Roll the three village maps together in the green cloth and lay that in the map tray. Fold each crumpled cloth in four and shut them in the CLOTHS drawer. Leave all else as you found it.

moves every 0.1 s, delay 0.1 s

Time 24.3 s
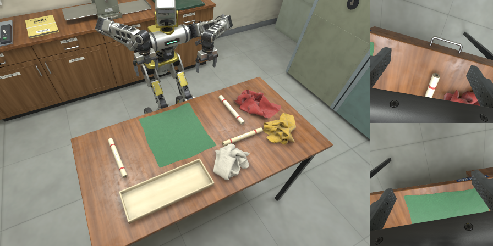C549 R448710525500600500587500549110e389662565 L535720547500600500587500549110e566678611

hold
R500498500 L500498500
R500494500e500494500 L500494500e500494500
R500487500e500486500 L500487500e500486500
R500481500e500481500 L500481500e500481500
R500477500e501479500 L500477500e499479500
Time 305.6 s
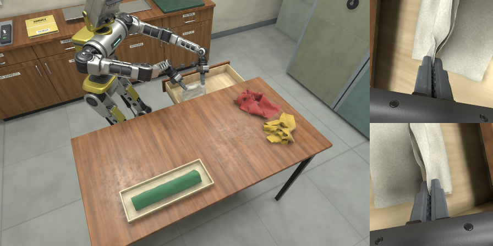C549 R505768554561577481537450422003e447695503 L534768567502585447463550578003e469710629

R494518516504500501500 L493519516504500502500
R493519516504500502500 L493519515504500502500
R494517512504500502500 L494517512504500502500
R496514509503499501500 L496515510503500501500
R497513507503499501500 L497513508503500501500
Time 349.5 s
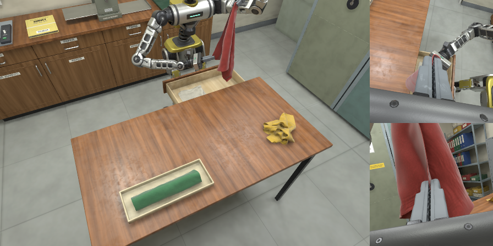C549 R548705558594467494493500400002e427727579 L569629561429561466457500590002e615655620

R490494491498497508500 L508503501501500499500
R489493491499496508500 L509504500501500499500
R488491489499496509500 L509505500
R488490488498496510500 L509506500501500498500
R488490488497496510500 L510507500e504499505
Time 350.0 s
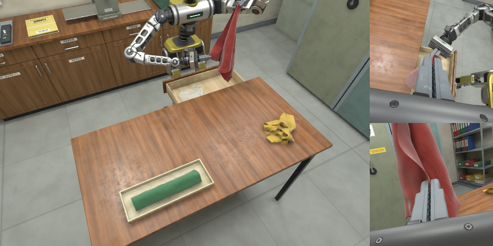C549 R542701553598482501500497400002e419710570 L573631561430563467457500590002e616655621

R488489488498496510500 L510507500501500498500e505498507
R488488488498496511500 L509507500e505499506
R487487487497496512500 L509507500501500498500e503502504
R487486486497495512500 L509509500501500498500
R487485486498495512500 L509510499501500498500
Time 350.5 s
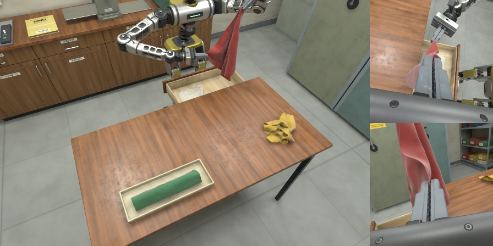C549 R535694546600503509509493401002e413686565 L579635561433567468457500590002e618655623

R488485487498496512500 L509510499501500498500
R488484487498496513500 L508510499501500498500e504501505
R489484487498495513500 L508511499501500498500e505500506
R490484487498495513500 L508511499501500498500e504501505
R490483487498495513500 L507512498501500498500e503503503
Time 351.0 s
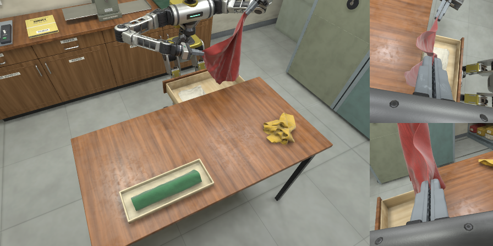C549 R528686538595527517519492402002e412671564 L583641560435570469457500590002e620657625

R490483487497495512500 L507512498501500498500e503504503
R491483488497496512500 L506512498501500498500
R491483489498496512500 L506512498501500498500
R492483489498495512500e515479494 L505512498501500498500
R493483489498495512500 L504513497
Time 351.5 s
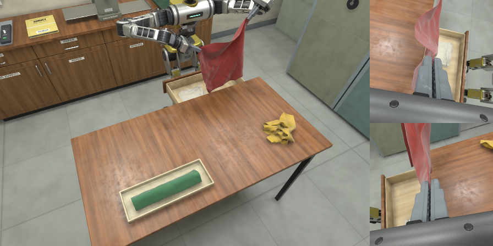C549 R523677532584549523529494405002e418662561 L587648559438573470457500590002e621659627

R493482489497496511500 L504513497501500499500
R494483490497496511500 L504512498501500498500
R494484491498496510500 L503511498501500498500
R495485492498496510500 L502512497501500498500
R496485492498497509500 L502512497
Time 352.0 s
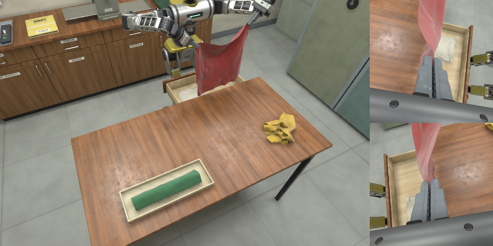C549 R519667526570566526538497407002e428651558 L589655558440575471457500590002e623662627

R497486493499497508500 L501511498501500499500
R497487494499497508500 L501509498501500499500
R498489494498497507500 L500508497
R499494497499498504500 L500506498
R500498499 L500502500
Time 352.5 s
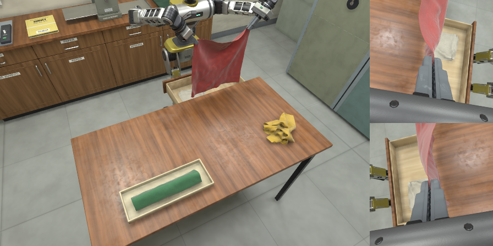C549 R518660522558576528543500410002e438644556 L589660556441576472457500590002e623664627

hold
hold
hold
hold
hold
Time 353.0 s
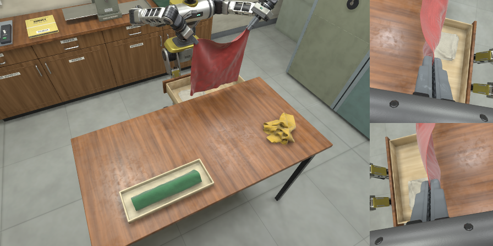C549 R517660522558577528543500410002e439644556 L589660556441576472457500590002e623665627

hold
hold
hold
hold
hold
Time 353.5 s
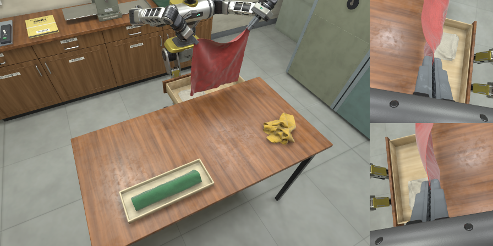C549 R517660522558576528543500410002e439644556 L589660557441576472457500590002e623665627

hold
hold
hold
hold
R499505501499500500500 L501504502499500499500
R497510501498500499500 L502509504498500499500
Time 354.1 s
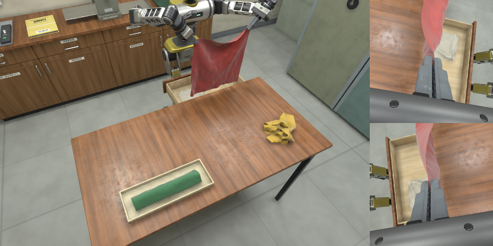C549 R517660522558576528543500410002e439644556 L589660557441576472457500590002e623665627

R495513500497500498500 L503513504497500499500
R495514500497500497500 L503515504497500499500
R496515500497500497500 L502515503496500499500
R497515499496500497500 L502515502495500499500
R500515496495500497500e491505502 L503516498495500499500
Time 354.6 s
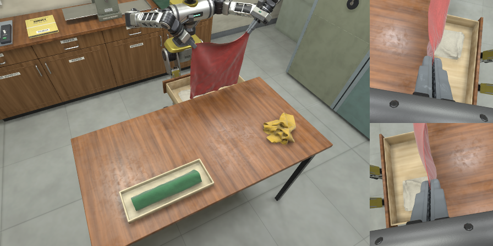C549 R515667523561575524543494410002e432648557 L590667558443576467457506590002e627670633

R503515492495500498500 L504516493495500498500
R506516487494500497500 L506516487494500497500
R508517483493500497500 L508516483493500496500
R508516482492500497500 L509516481493500496500
R509516482492500496500 L509517482492500496500
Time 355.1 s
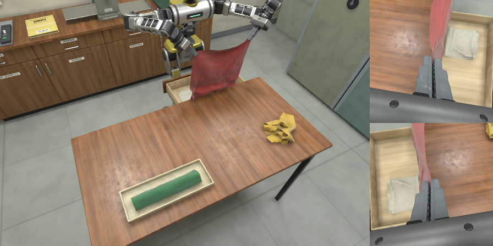C549 R517676517565574516542482411002e431651557 L593676553447574459458518589002e629676635

R509518482492500496500 L509518483492500496500
R508519483492500496500 L508519483492500497500
R508520484492500496500 L508520484492500497500
R507521484492500496500 L508520484492499496500
R508521483492501496500 L508521484492499496500
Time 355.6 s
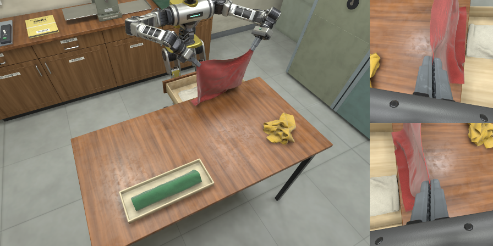C549 R522686508570571505541466415002e432657554 L598686544451571449460534585002e628682635

R508521483492501496500e503507497 L508522483492500496500
R508522484492500496500 L508522483492500496500
R507521483493500497500 L508521484493500496500
R507522483493500497500 L508521483493500497500
R509522482492500496500 L509523482493500497500
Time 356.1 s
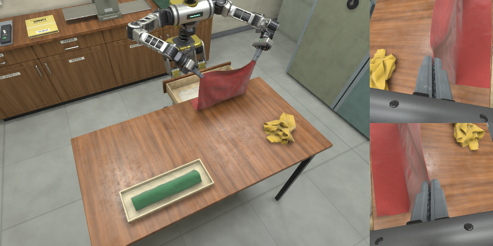C549 R526698498575566495538451421002e434662552 L602698535457566439463549579002e627689635

R509523482493500496500 L509523482492500496500
R508523482493500497500 L509522482493499496500
R509522482493501497500 L508522482493499497500
R508521483494501497500 L508521483493500497500
R507519485495500497500 L508520486495500497500
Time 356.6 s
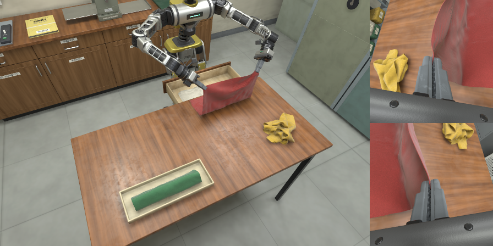C549 R531711488579560487534439429002e440671549 L607711524461560430466561571002e624696633

R506518487495500498500 L506518488496500498500
R505517489496500498500 L505516489496500498500
R505515490497500498500 L505515490497499499500
R504514492497500499500 L504514491497500499500
R503512492497501499500 L504512492497500499500
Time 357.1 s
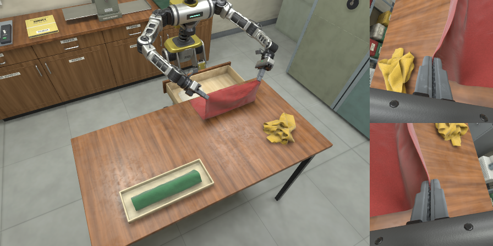C549 R535721481582555483532432434002e446680547 L610721518463555425468568566002e620701629

R503510494 L503509494
R502508496499500499500 L502508496499500499500
R501504498
L500501499
hold
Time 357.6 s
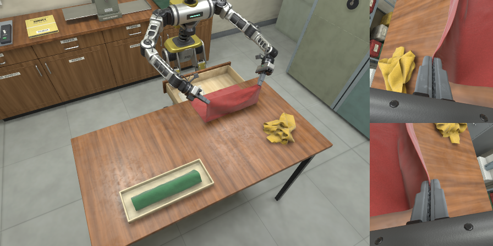C549 R536726478582553480530430436002e449684547 L612726515464553424470571564002e618703627

L500500500
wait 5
R497499507 L497499507
R493498515 L493498515
R490497520 L490497521
R489497523 L489497523
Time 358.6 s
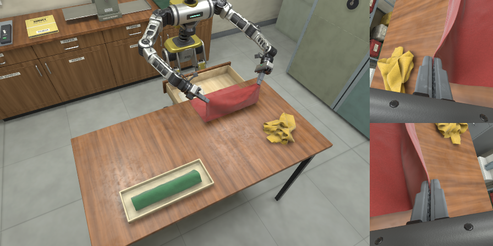C549 R535725482582553480530429436002e445683548 L610725518464554424469571564002e620703631

R488498525e473489508 L488498525
R487500526 L487500526
R487509526 L487509526
R488519525 L487519525
R490523523 L489523522
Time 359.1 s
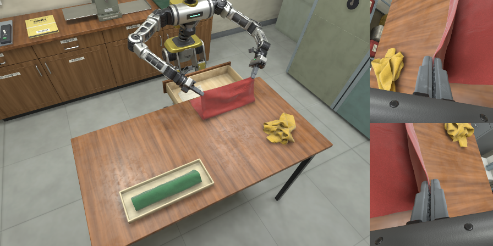C549 R528726495582553480530429436002e430679553 L604726532464554424469571564002e626706645

R491522520 L491521519
R492519516 L493518515
R494514511 L494514512
R498507506 L497508506
hold
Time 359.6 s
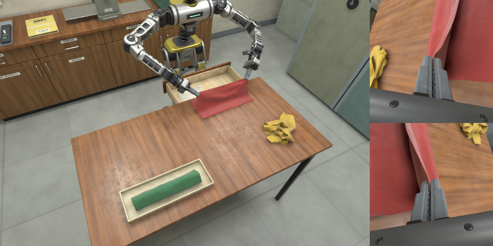C549 R523736505582553480530429436002e423683557 L599736541464553424469571564002e627709655

L500500500
R499500499
hold
hold
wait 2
R495508505501500501500 L494508505501500500500
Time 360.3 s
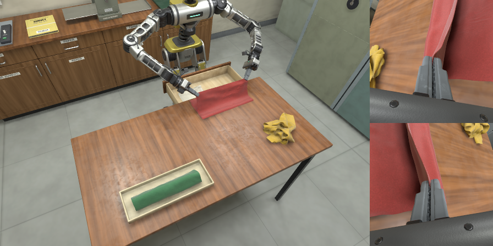C549 R523737506582553480530429436002e423683557 L599737542464553424470571564002e627709656

R489516510502500501500 L489516510502500501500
R487520513503500501500 L487520513503500502500
R488521513503500502500 L488521513503500502500
R491520512503500502500 L491521511503500502500
R494519510503500502500 L494518510503500501500
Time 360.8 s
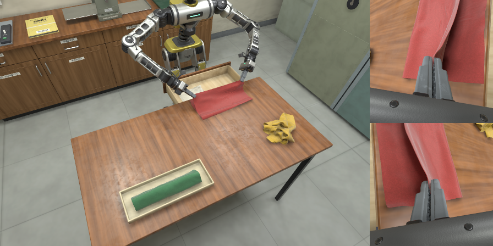C549 R518745511581556482532433433002e420686559 L594745547463556426468567567002e626712659

R496517508503500501500 L496517509503500501500
R496516508503500501500 L496516508503500501500
R497513506503500501500 L497513506503500501500
R498509505502500501512 L498509504502500501512
R499504503501500501500 L499505503
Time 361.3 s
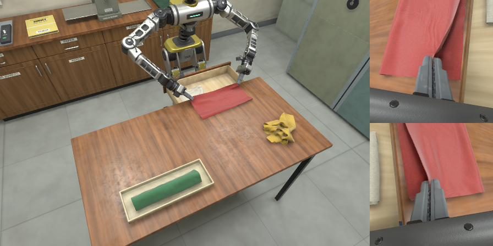C549 R515754515580559486533438429002e419689560 L591754552461559429467563570002e625714661

R499499501501500501516 L500500502501500500518
R495493500500500500500 L503493505
R489489502500500500510 L505488509500500500510
R482481503 L508482515
R480478504500500500503 L509479516501500501508
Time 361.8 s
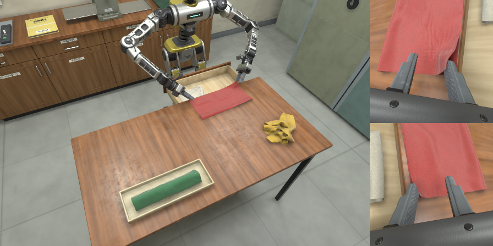C549 R513753516579560486534439429040e417687562 L592752554461560430466562571040e627712663

R485485505499500500500 L501485504503500502500
R492493507498500500503 L490495489507500503509
R494497507498501500500 L484501480510500504500
R493496509498502501503 L482501477511500505508
R492495510497502501500 L480500474512500506500
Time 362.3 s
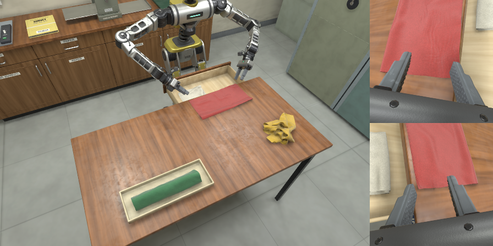C549 R505746519579559484533437430046e409683567 L590747554458564436463553576057e627710660

R492495511496502500503 L478500472514500506509
R491496512497502500500 L477500470514500506500
R491495512497501501500 L476500470514500506509
R492495511497501501500 L477500472514499506500
R492495511496502501505 L479499473513499506508
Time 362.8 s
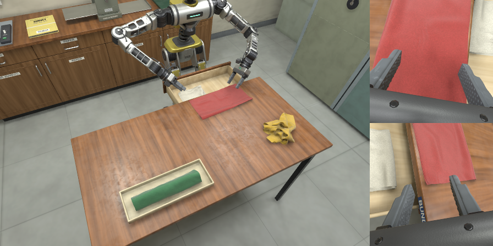C549 R501743526577559478532433433052e403680574 L578747538450573454459527587083e618710634

R492496510497502501500 L480499476512500505500
R494496509498501500503 L482499478511500504509
R495497507498501500500 L486499482508500503500
R496498506 L490500487506500503500
R498498503499500500500 L495500493
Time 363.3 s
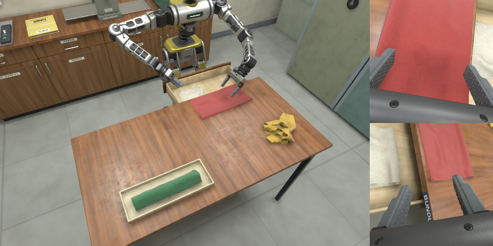C549 R497741531576559472531430436060e399678580 L567746525443577470457503590100e603704614

hold
hold
hold
L497511498
L495521495
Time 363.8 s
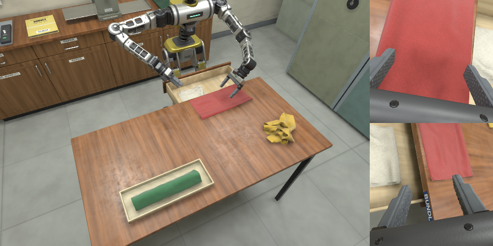C549 R496740531576558471531429436060e398678581 L566746524442576472457500590100e601703611

L493524495
L494522496
L496517497
L498511498
L499507499
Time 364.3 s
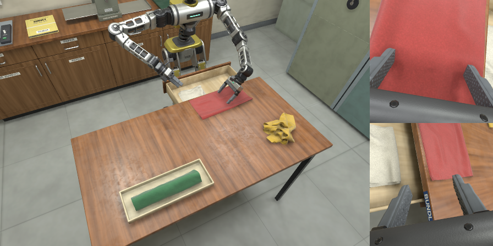C549 R496740531576559471531429436060e398678581 L563758521442576472457500590100e594705608

L500505500
hold
hold
L502502496500496500500
L503502491500492500500
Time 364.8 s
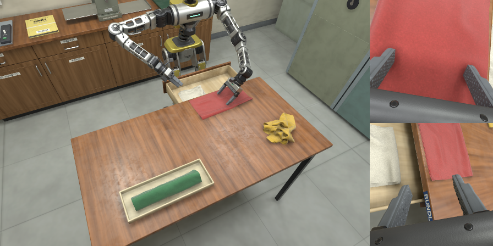C549 R496740531576559471531429436060e398678581 L563759521442576472457500590100e592706608

L504502489500490500500
L504502488500489499500
L504502488500488499500
L504502487500487500500
L504502487500487500500
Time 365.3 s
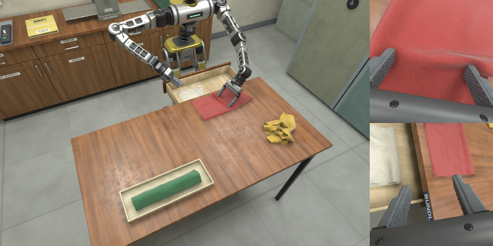C549 R496740531576558471531429436060e398678581 L565760516448576462441500581100e592706608

L504502487500486500500
L503502487500485500500
L503502488500484500500
L503502489500484500500
L503502490500484500500
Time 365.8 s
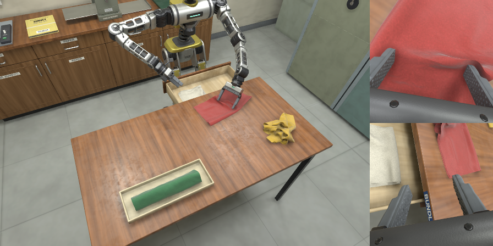C549 R496740531576558471531429436060e398678581 L567760509459576449422500563100e592706608

L502502492501483500500
L502502493501483500500
L502502494500483500500
L501502496500483500500
L500502497501483500500
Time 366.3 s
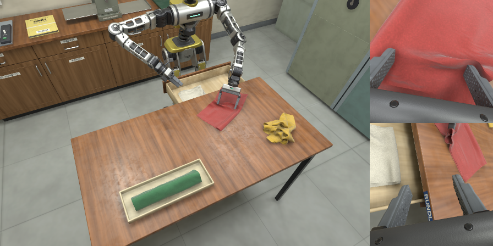C549 R496740531576558471531429436060e398678581 L567760504477576440407500536100e592706608

L499502498501483500500
L499502499501483500500
L499502500500483500500
L498502500500483500500
L498502501500484500500
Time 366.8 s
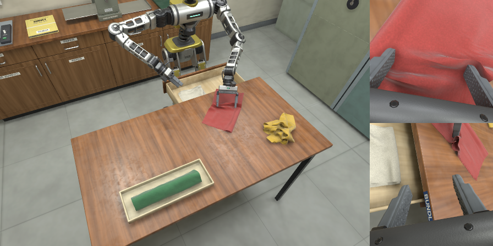C549 R496740531576558471531429436060e398678581 L567760503497576435400500505100e590706607

L497502503500485500500
L497502504501485500500
L497502505501486500500
L496502506500487500500
L497502507500487500500e494496496
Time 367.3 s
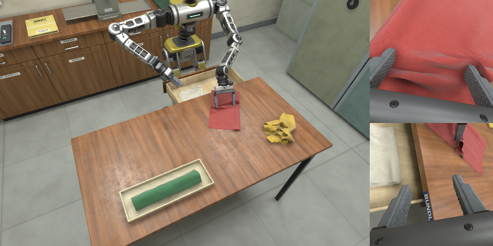C549 R496740531576558471531429436060e398678581 L566760505515576437403500478100e585707605

L496502507501488501500e495491494
L496502506501490501500e495493495
L497502506501491500500e495495497
L498502504500494500500
hold
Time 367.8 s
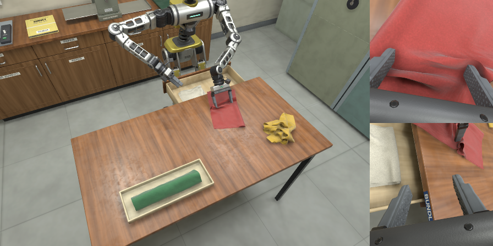C549 R496740531576559471531429436060e398678581 L564759508527576441409500458100e583704603

hold
R503503503499501500500 L500503500503493502500
R507506506498501499500 L501503499505487503500e478490490
R509507507497500499500 L501503500505486503500
R509506507497500499500 L501502500504487503500
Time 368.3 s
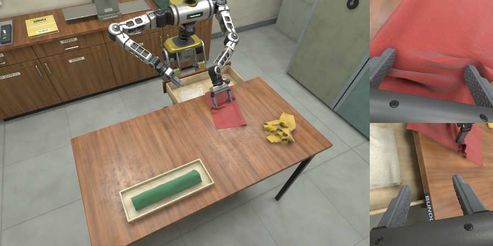C549 R497741533576558470530428437060e399678580 L565760508532578447414500449100e578702601

R509506508497500499500 L501502501503488503500
R508507508497500499500 L501502501502489502500
R509506508497499498500 L500502501502490502500
R510506507497499498500 L499502501502492502500
R509505506 L500502501501494501500
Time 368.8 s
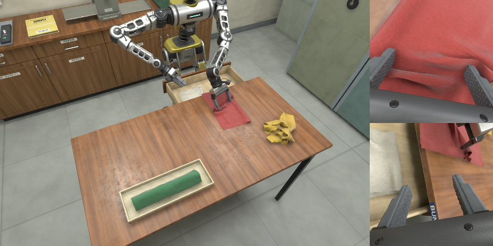C549 R502745537578554467528424442060e400682578 L565760508539582458427500432100e566699598

R506504505498500499500e500516505 L500502501501496501500
R505503504498500499500e498518508
R505505505498501499500e498521509 L500502501500498500500
R505505505498501499500e499520509 L500502501500498500500
R507506506498500498500e500522510 L500502500500502501500
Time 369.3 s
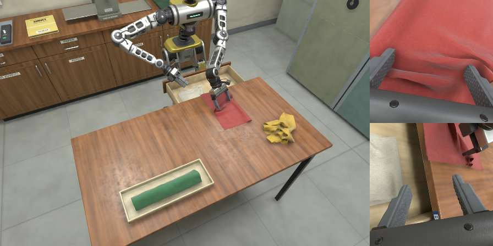C549 R506747540579551465527421445060e400690580 L565760508541583461431500427100e560697597

R510508508496500498500e502530513 L499502500500509501500
R512509510496500498500e503535517 L499502501500514500500
R512508510496500498500e504533518 L500502501500516500500
R510507509497500499500e505528517 L499502501500515501500
R508506507497500499500 L499502501501512501500
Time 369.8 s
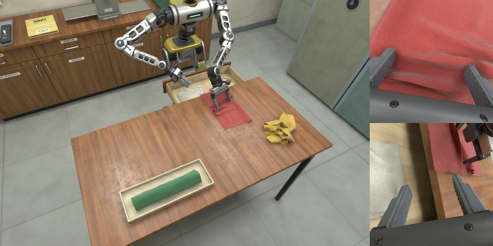C549 R511751545581546462524417450060e402705588 L565760508534582455420500440100e572700599

R505504504 L499502500501508500500
hold
L500502500
hold
hold
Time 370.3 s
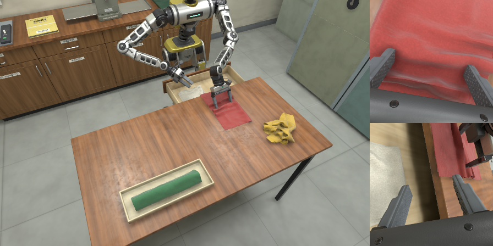C549 R514753547581544461523415452060e403711591 L564760508528583451413500450100e577701600

L500492501500501500500
L500483502500502500500
L500479502500503500500
R500500501 L499482504500503500500
L496490510500503500500
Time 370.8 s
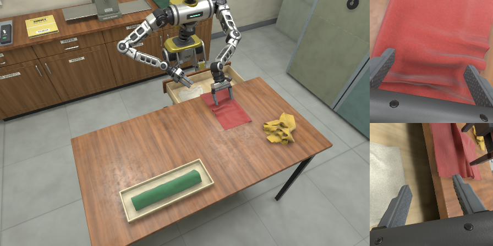C549 R514753547581544461523415452060e403711591 L564753509526583450412500453100e581698600

L492497517500503500500
L488501525501503500500
L485502531501503500500
L485502531500503500500
L487504527500503501500
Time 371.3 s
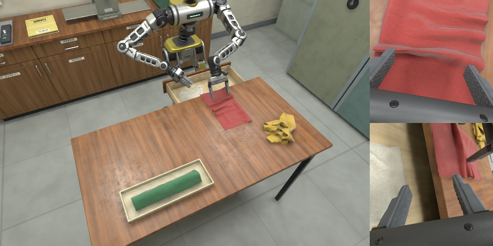C549 R514753547581544461523415452060e403711591 L558751522523583449409500459100e591700604

L490514520500503500500
L493522513500502500500
L496519506
L499510502
L500505500
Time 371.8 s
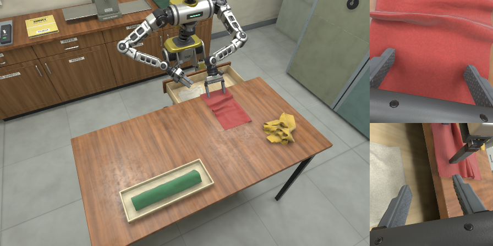C549 R514753547581544461523415452060e403711591 L554759530521583448407500462100e594705608

L500503500
L497502505501499500500
L495502511501498500500
L495502512500497500500
L496502510500497500500
